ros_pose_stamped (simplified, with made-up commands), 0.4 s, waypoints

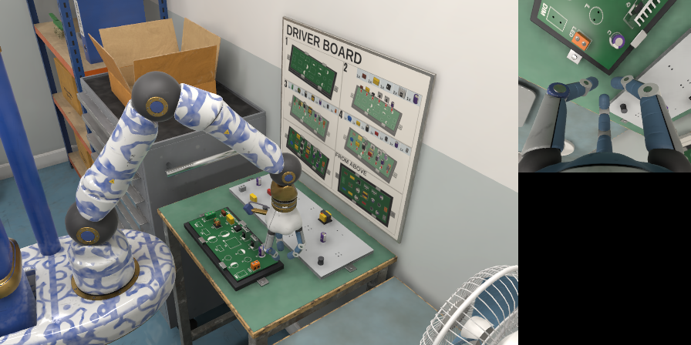R 485 -99 56, 0 1 -100, 95 31 1, 24, tips 0 -20 147, 17 10 146, -18 10 147. Base. Camera 92 -901 879, 32 77 -55, 92 -38 -1
pose: {position: {x: 0.4847, y: -0.0992, z: 0.0556}, orientation: {x: -0.588, y: -0.809, z: -0.005, w: 0.001}}
gripper: {position: 0.0236}
thumb: {thumb_x: 0.0000, thumb_y: -0.0197, thumb_z: 0.1468}
index: {index_x: 0.0169, index_y: 0.0096, index_z: 0.1463}
middle: {middle_x: -0.0178, middle_y: 0.0097, middle_z: 0.1469}
base: {forward: 0.0000, left: 0.0000, turn_left: 0.000}

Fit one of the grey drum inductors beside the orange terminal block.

pose: {position: {x: 0.5684, y: -0.1183, z: 0.0524}, orientation: {x: -0.510, y: -0.860, z: -0.005, w: -0.005}}
gripper: {position: 0.0234}
thumb: {thumb_x: 0.0000, thumb_y: -0.0195, thumb_z: 0.1468}
index: {index_x: 0.0167, index_y: 0.0096, index_z: 0.1463}
middle: {middle_x: -0.0173, middle_y: 0.0094, middle_z: 0.1470}
base: {forward: 0.0000, left: 0.0001, turn_left: 0.000}
